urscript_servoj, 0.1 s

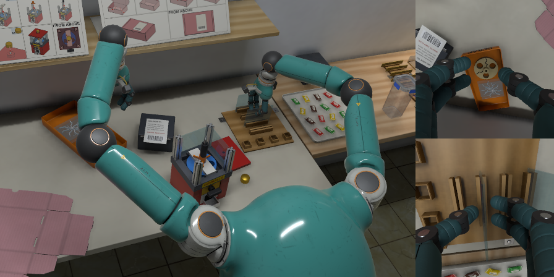R joints 128 58 -102 70 108 -74 35, 660 -218 87, 10 1 -99, 99 1 10, 13, tips 0 -16 146, 12 15 147, -12 15 147. L joints 138 74 -84 69 107 -109 -50, 578 325 292, 0 0 -100, -21 98 0, 31, tips 0 25 145, 12 -24 147, -12 -24 146. Torso joints 349. Base. Camera -531 587 1318, 63 -33 -70, -36 -93 12
servoj([2.2390, 1.0095, -1.7779, 1.2198, 1.8831, -1.2863, 0.6171]) # right
rq_move(228) # right
set_thumb([0.000, -0.016, 0.146]) # right
set_index([0.012, 0.015, 0.147]) # right
set_middle([-0.012, 0.015, 0.147]) # right
servoj([2.4148, 1.2905, -1.4660, 1.2125, 1.8715, -1.8949, -0.8773]) # left
rq_move(192) # left
set_thumb([0.000, 0.025, 0.145]) # left
set_index([0.012, -0.024, 0.147]) # left
set_middle([-0.012, -0.024, 0.146]) # left
set_torso([0.349])
set_base([0.000, 0.000, 0.0000])

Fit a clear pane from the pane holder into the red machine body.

rq_move(243) # right
set_thumb([0.000, -0.011, 0.146]) # right
set_index([0.012, 0.010, 0.147]) # right
set_middle([-0.012, 0.010, 0.147]) # right
rq_move(191) # left
set_thumb([0.000, 0.024, 0.145]) # left
set_base([0.000, 0.000, -0.0001])
